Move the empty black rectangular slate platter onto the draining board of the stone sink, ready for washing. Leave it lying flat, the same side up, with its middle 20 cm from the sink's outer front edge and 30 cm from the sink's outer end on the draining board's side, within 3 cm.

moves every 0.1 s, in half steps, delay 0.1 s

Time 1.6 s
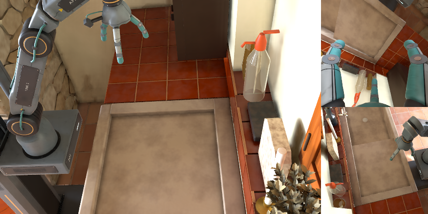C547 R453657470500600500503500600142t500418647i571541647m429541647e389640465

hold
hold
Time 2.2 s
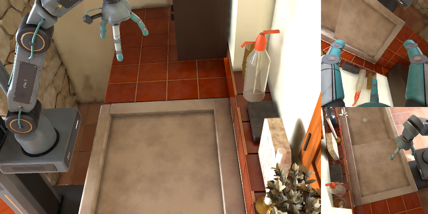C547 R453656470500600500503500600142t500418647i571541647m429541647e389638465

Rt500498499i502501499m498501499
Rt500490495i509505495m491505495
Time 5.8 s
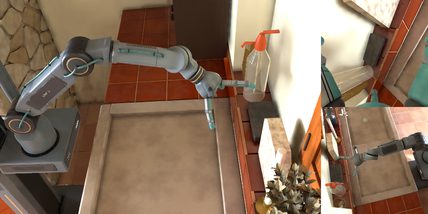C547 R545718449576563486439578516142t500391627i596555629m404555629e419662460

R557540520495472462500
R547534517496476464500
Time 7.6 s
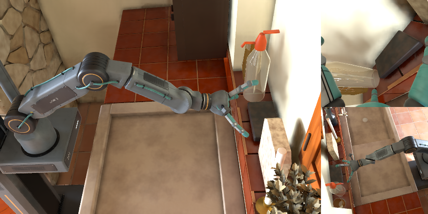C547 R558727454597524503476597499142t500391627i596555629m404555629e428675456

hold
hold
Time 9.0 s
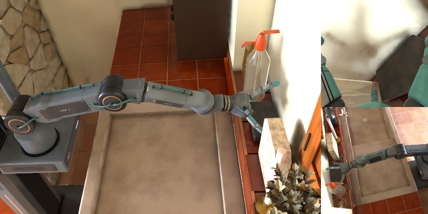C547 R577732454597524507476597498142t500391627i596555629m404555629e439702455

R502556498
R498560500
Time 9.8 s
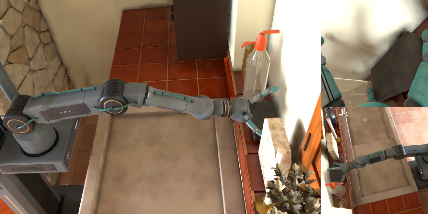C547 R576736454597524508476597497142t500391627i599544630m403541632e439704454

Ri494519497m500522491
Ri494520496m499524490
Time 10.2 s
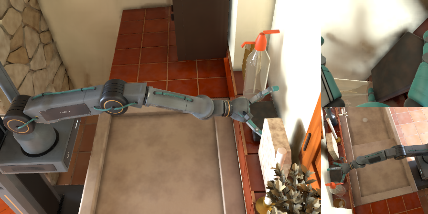C547 R577735454597524507477597498142t500391627i599548629m402544631e440704454

R496544504502502504500i493520496m500525488
R474546504502502506500i493520496m500525488
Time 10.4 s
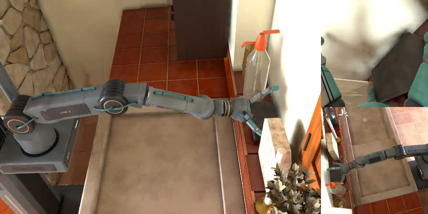C547 R576735454597524507476597498142t500391627i599549628m402545631e439704454

R450546505499502510500i492521496m500526486
R422546505499502512500m500526485
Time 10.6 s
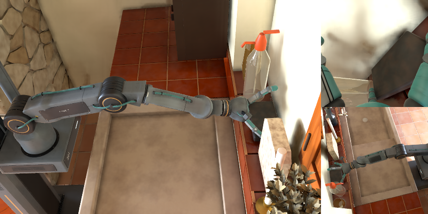C547 R572735455596525507475597498142t500391627i600551627m401547630e438698455

R412546502499502514500i489521497m501527485
R430548499m502527485
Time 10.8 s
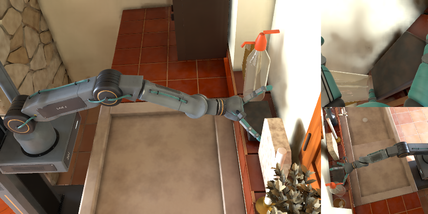C547 R567735455596527507473596497142t500391627i599552627m400547629e435688455

R460534497i489520497m503527485
R482498497502500506500m504527485
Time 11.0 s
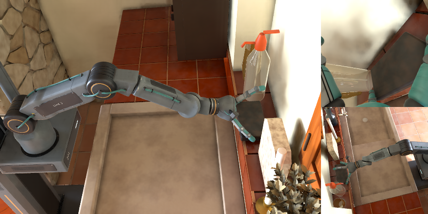C547 R563735455595529507471596497142t500391627i598553628m399549627e433684455

R490466497i490520496m505527485
R490450497i490518496m507523487
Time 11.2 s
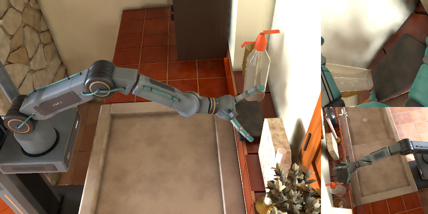C547 R563733455595531507469595498142t500391627i595561626m398562620e431681455

R494450498i491514497m509515492
R496464498i494508498m506507495
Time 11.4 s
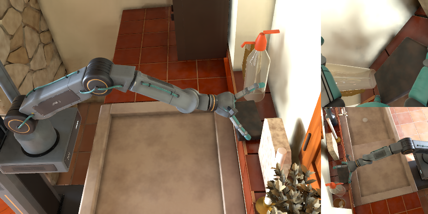C547 R562728455595532507469595498142t500391627i585571627m405574618e430679455

R498482500i499503498m500502494
Ri506493500m499489505
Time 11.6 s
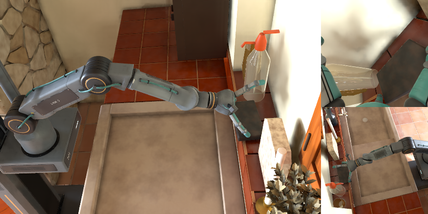C547 R562727455595531507469595498142t500391627i584570628m406574619e429678455

R498496500i509489500m499484508
Ri510488500m499484508
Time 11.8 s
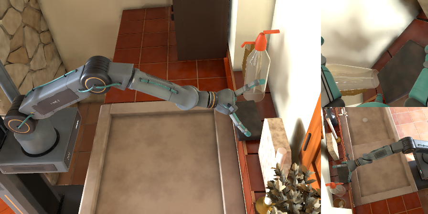C547 R562727455595531507469595498142t500391627i588564629m406565625e429678455

R500498500m498491503
R518504503i505495499m497496499
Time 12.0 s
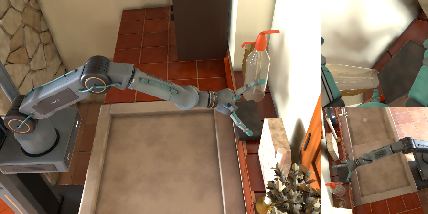C547 R562727455595531507469595498142t500391627i592558629m408556631e430678455

R540512509m497499497
R547522511
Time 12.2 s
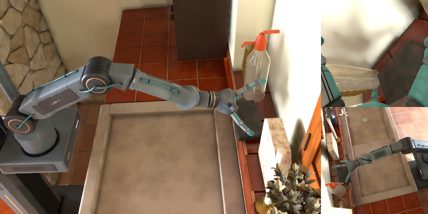C547 R565727455595531507469595498142t500391627i594556629m408554632e431681455

R542532509
R524540504
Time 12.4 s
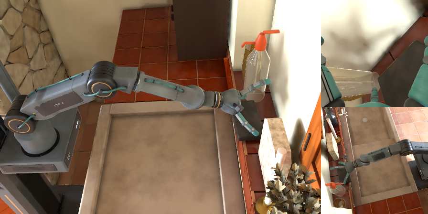C547 R569730456595531507469595498142t500391627i595555629m408554633e434687456

R512546501
R504550498
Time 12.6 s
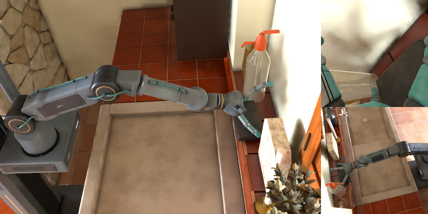C547 R570733457595531507469595498142t500391627i596553629m407552632e435690456

R500558498500498500500i499502500m497504495
R502556498i498503500m498505494
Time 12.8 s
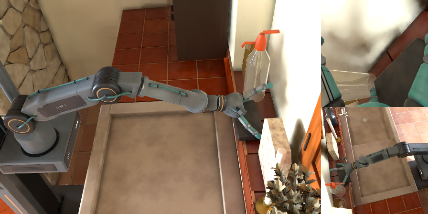C547 R570736457595530507470595497142t500391627i600548628m403545632e436692456

Ri497506500m499511492
Ri496509500m500515490
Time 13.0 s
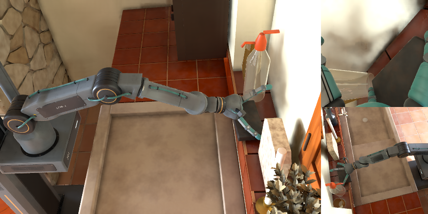C547 R569737457595531508469595497142t500391627i600545628m402542633e436692456

R506538498i495512500m500518488
Ri494514500m499521485
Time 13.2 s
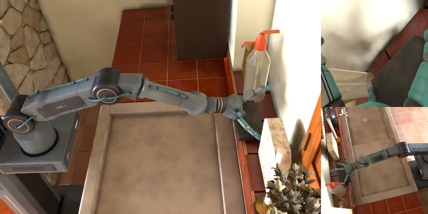C547 R569737457595531508469595497142t500391627i601545628m402542633e436692456

Ri493515500m497522482
Ri492516499m496524479
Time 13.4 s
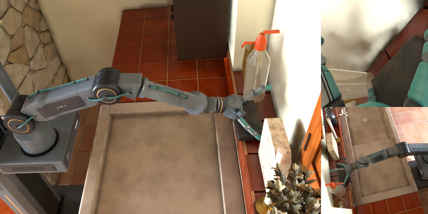C547 R569737457595531507469595497142t500391627i602546628m400545630e436692456

R502538496502502500500i491516500m498523481
R492538495502508498500i490517500m500521483
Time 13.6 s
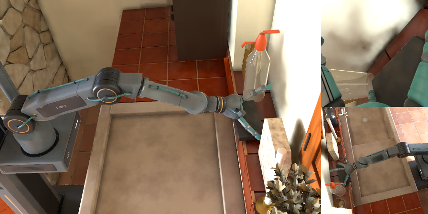C547 R570736457595531506469595497142t500391627i601546628m397550625e436692456

R482540493502514500500i490518499m501520484
R480542493500514500500i490519499m501519485
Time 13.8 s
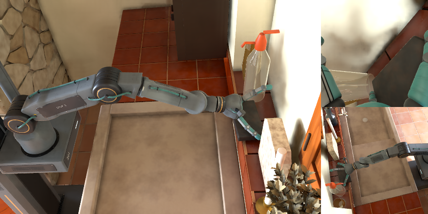C547 R569736456595530504470595499142t500391627i599546629m397552624e436691457

R484536495i491520497m502519486
R490506497500504502500i491521497m503518487
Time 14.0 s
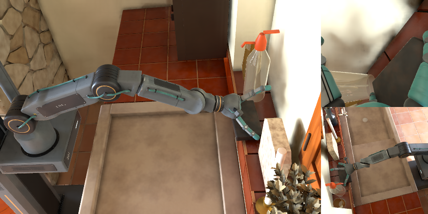C547 R568736456595530501470595500142t500391627i598547630m396554622e435689458

R492470497i492521496m504518488
R492450499i492520496m504516489
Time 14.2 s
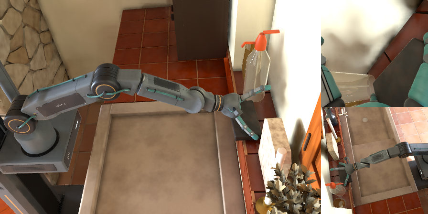C547 R568733456595532500468595500142t500391627i596558627m398565618e434688458

R494442498i491517497m503511491
R496456500m502506492
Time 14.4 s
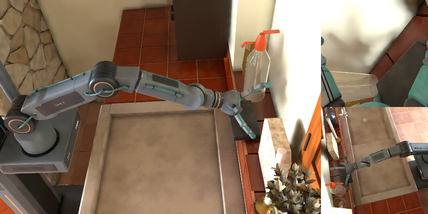C547 R567729456595532500468595500142t500391627i588568627m402572616e433685458

R498474500i498505498m502496501
Ri506490501m502488509
